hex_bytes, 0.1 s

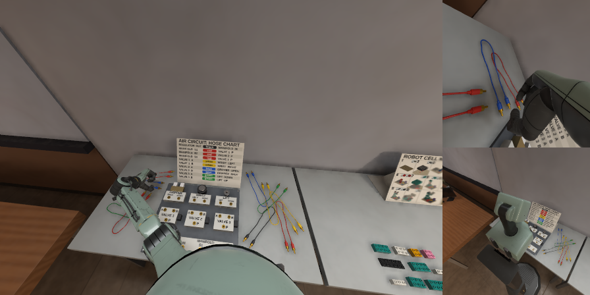R -415 816 520, 38 91 17, -31 -5 95, 11, tips 22 35 129, 24 78 130, 8 52 90, -13 48 80. Base. Head 3 44. Camera 889, 0 70 72, 100 0 0

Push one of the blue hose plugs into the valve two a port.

83680E833800800800E78800800800800800800800800800800800800800800800800800
